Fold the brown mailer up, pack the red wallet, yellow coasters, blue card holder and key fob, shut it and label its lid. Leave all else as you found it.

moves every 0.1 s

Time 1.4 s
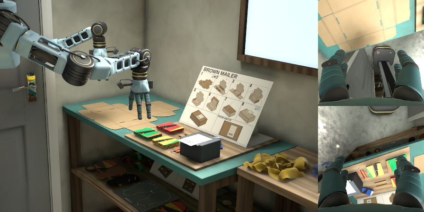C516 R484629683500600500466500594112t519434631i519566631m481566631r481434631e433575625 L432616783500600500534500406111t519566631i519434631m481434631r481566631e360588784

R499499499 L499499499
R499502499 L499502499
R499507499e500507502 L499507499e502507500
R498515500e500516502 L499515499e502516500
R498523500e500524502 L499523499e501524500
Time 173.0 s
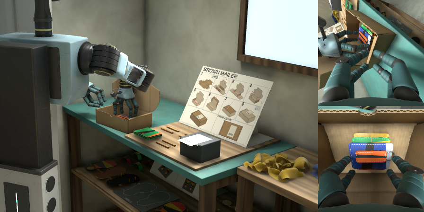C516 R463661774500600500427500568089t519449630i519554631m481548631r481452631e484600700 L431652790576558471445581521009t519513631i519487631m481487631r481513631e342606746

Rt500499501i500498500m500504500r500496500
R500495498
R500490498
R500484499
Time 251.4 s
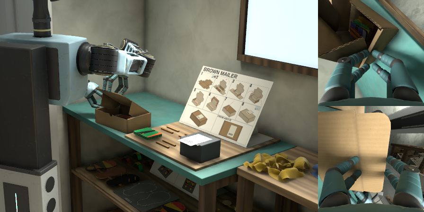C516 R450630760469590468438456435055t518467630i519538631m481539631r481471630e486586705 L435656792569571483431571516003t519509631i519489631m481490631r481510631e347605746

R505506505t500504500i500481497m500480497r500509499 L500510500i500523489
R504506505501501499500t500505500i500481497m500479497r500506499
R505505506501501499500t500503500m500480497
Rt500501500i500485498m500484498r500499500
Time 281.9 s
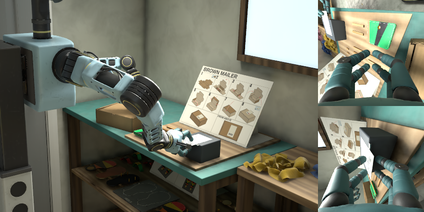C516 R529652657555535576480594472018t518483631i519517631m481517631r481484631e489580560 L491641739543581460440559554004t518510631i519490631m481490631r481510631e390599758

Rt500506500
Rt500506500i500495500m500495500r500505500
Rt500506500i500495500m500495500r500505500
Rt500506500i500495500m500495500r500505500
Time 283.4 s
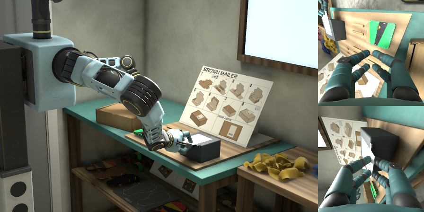C516 R529652658555534576480594472000t518495630i519505630m481505630r481494630e489580561 L491641739543581460440559554004t518510631i519490631m481490631r481510631e390599758

R498494498500500500500 L499498500500502498500
R498486498 L499497501501505496500
R497476496503500498500 L498496502501507495500
R494469496506501496500 L497494502501509493500
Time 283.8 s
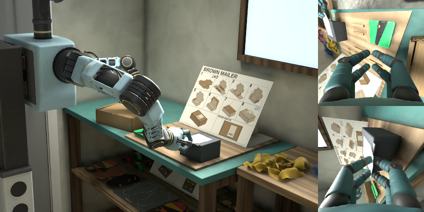C516 R529649657555534577480594473000t518498629i519508631m481504630r481494630e488579559 L491641740544580459445560557004t518510631i519490631m481490631r481510631e390599758

R488468503508501494500t500519488i500462469m500467474r500535473 L496493502502510492500
R482475516508502494500 L497494503502510492500
R476483533507502495500 L499496504502510493500
R471490545505503496500e528516535 L500496504501510493500
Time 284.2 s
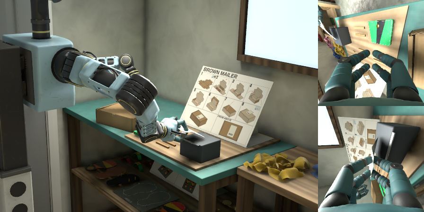C516 R524639662558523578486597482000t518498629i519507631m481504630r481494630e488579559 L490639740546577455458563565004t518510631i519490631m481490631r481510631e389600758

R466494551502504498500 L499495503501510492500
R463494553500505499500 L497494503501510492500
R461494553498505501500 L496494503501510492500
R461494553496505503500 L497494503502510493500
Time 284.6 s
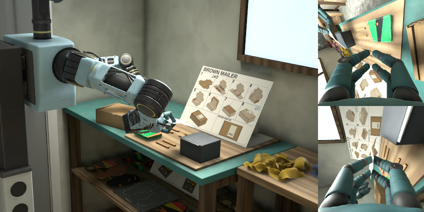C516 R512637680563521575487598484000t518498629i519507631m481504630r481495630e499587576 L490637741547573450473566570004t518510631i519490631m481490631r481510631e388600758

R461495553495505505500 L498495502502510493500
R462496553494505506500e511519572 L499495502502510492500
R462496553494505506500e505516574 L499495502501510492500
R462495551494504506500t500519489e497514573 L498494503501510493500
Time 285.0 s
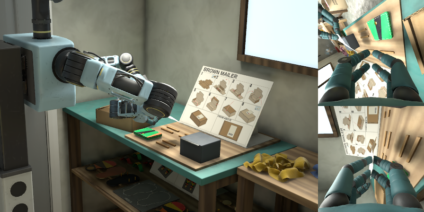C516 R499636699566530569479596479000t518498629i519507631m481504630r481494630e503594601 L490635742547569446488566574004t518510631i519490631m481490631r481510631e389600758

R466495546494504505500 L498495502501509494500
R471495537495503504500 L498495501501507494500
R482497522
R491498509
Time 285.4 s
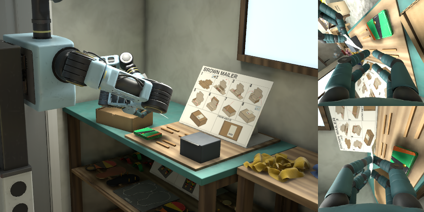C516 R489634713567537564474593474000t518497629i519507631m481504630r481494630e500598621 L490634743547567442499566575004t518510631i519490631m481490631r481510631e389601757

R497499501500500501500
hold
L500499499
B500500501
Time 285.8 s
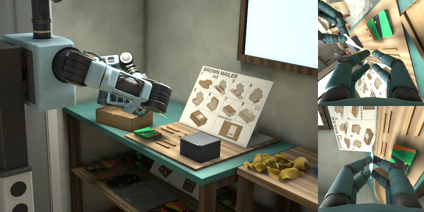C516 R489634714567538564473593474000t518497629i519507631m481504630r481494630e500598621 L490634743547567442499566575004t518510631i519490631m481490631r481510631e389601757

B502501508
B506502523
B510503539
B514505552
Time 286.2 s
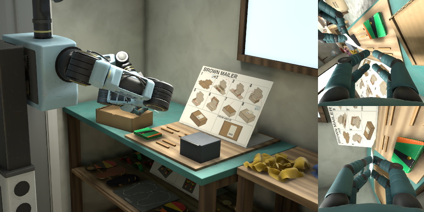C516 R486634719564538567474593473000t518497629i519507631m481504630r481494630e502598631 L486633749550567445496566575004t518510631i519490631m481490631r481510631e383601759

B516506562
B517507567
Rt500518489i500462468r500535472 B517507568
B517507565
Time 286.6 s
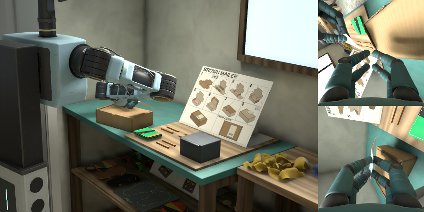C516 R471634747548538579480593468000t518497629i519507630m481504630r481494630e506598660 L465634775560567456480566572004t518510631i519490631m481490631r481510631e364601763

B515506558
B512504547
B508503532
B504501516
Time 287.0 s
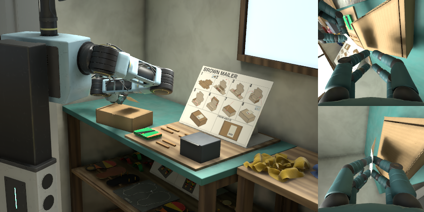C516 R458635763536538585485593465000t518497629i519507630m481504630r481495630e505598682 L447634790566566465470566569004t518510631i519490631m481490631r481510631e349601763

hold
hold
hold
hold
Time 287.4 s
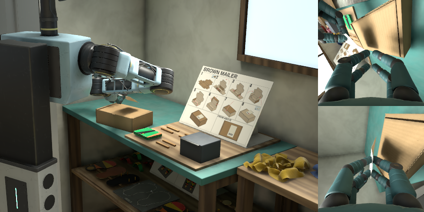C516 R457634763535538586486593465000t518497629i519507630m481504630r481495630e505598683 L447634790566567466469566569004t518510631i519490631m481490631r481510631e349601763

hold
hold
hold
R497506500499500500500 L508502495
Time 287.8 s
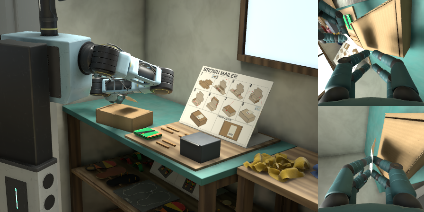C516 R457634763535538586486593465000t518497629i519507630m481504630r481495630e505598683 L447634790566567466469566569004t518510631i519490631m481490631r481510631e349601763

R493513502498499501500 L517505492
R492519504497498501500 L527508490
R494520503497498501500 L532510488
R496520501498498501500t500518490i500462467 L535512486
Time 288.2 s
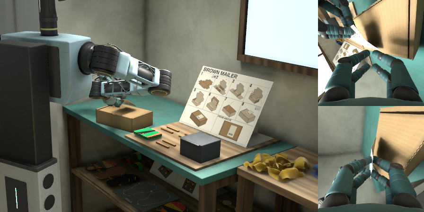C516 R455640764534541585485591462000t518497629i519507630m481504630r481495630e503600684 L454636788566567465469566568004t518510631i519490631m481490631r481510631e356602762

R498519498 L535514485501499500500
R498517497499499501500 L531519486
R499515497 L526524487
R499510498 L517526490
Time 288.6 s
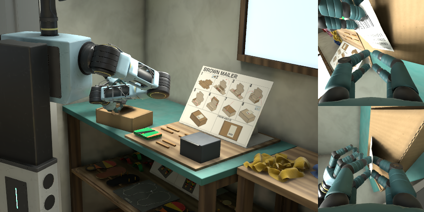C516 R454647764532542585485591461000t518497630i519506630m481504630r481495630e502603684 L466643783566567466469566569004t518510631i519490631m481490631r481510631e365603760

L510524493
L503520496
L501515498
L499510499
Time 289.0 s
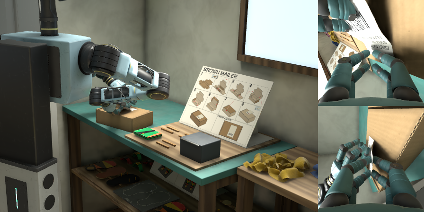C516 R454648764532542585485591461000t518497630i519506630m481504630r481495630e501603683 L469651782566567466469566569003t518509631i519490631m481490631r481510631e369606757

Rt500513493i500469477m500474482r500528481 L499506499t501501501
Rt500505498i500488494m500490495r500511495
Rt500499500i500501500m500501500r500499500 Lt501505502
Rt500497500i500503500m500503500r500497500 Lt501507503
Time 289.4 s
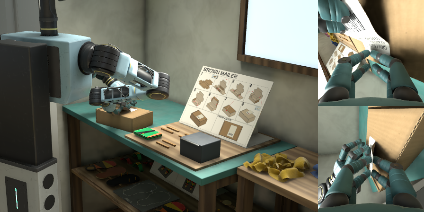C516 R454648764532542585485591461000t518496630i519508631m481506630r481493631e501603683 L469651782567567467469566569000t518505629i519490631m481490631r481510631e369606757

Rt500495500i500505500m500505500r500495500 Lt501508503
Rt500483501i500516500m500516501r500485500 Lt501509503
Ri500518500m500515501 Lt501510504
Ri500517499m500510500r500490500 Lt501511504
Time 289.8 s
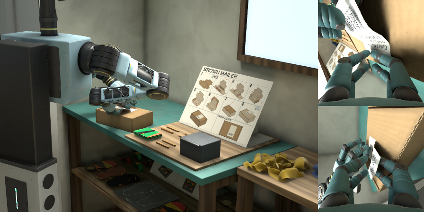C516 R454648764532542585485591461021t518482631i519519631m481518631r481482631e501603683 L469651782567567467469566569000t518506629i519490631m481490631r481510631e369606757

Ri500512499m500504500r500496500 Lt501511504
Lt501512504
Lt501513504
R499501497i500504501
